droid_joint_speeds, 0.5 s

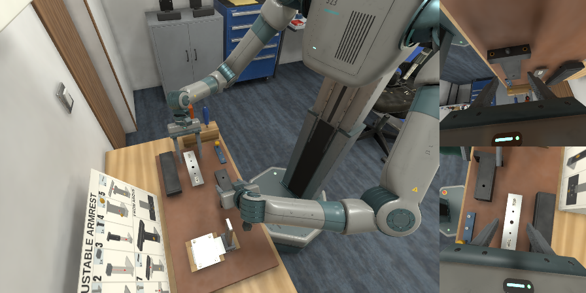R joints 18 28 -23 97 -131 89 -49, 560 -224 92, 10 34 -93, 96 -27 0, 78. L joints 30 23 -53 83 83 -67 -74, 501 -20 81, -20 -72 -67, 96 -27 0, 82. Torso joints 907. Base. Camera 782 343 809, -37 -56 -74, -83 56 -1

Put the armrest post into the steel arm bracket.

[0.00, 0.00, 0.00, 0.00, 0.00, 0.00, 0.00, 0.39, -0.02, -0.06, -0.02, -0.08, -0.03, 0.04, -0.04, 0.36, 0.000, 0.000, 0.000, 0.000]
